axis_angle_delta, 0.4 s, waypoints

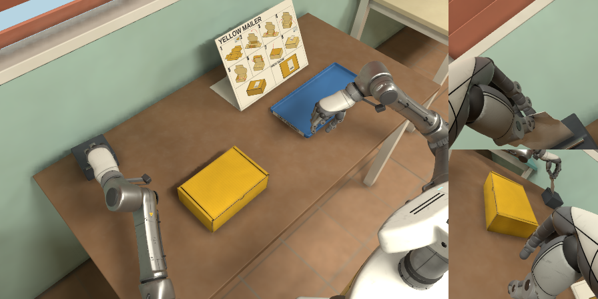R 498 -331 952, 7 12 -99, 50 86 14, 20, tips 14 25 134, 16 76 135, 7 47 80, -11 44 71. L 901 257 945, 71 -9 -70, -69 8 -72, 0, tips 17 -44 133, 25 -55 134, 6 -56 134, -12 -53 131. Base. Camera 111 450 1901, 45 -41 -79, -67 -74 0

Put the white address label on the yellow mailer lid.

right position: 0.0 0.0 0.0; rotation: -0.54 0.49 0.68 0.3; gripper: 2.0; thumb: 0.0 0.0 0.0; index: 0.0 0.1 0.1; middle: 0.0 0.0 -0.1; ring: 0.0 0.0 0.0
left position: -0.1 0.0 1.6; rotation: 0.55 -0.67 -0.51 0.3; thumb: -0.2 -0.7 -0.2; index: -0.1 0.4 -0.1; middle: 0.0 0.2 -0.1; ring: 0.0 0.0 0.0
base: 0.0 0.0 0.0
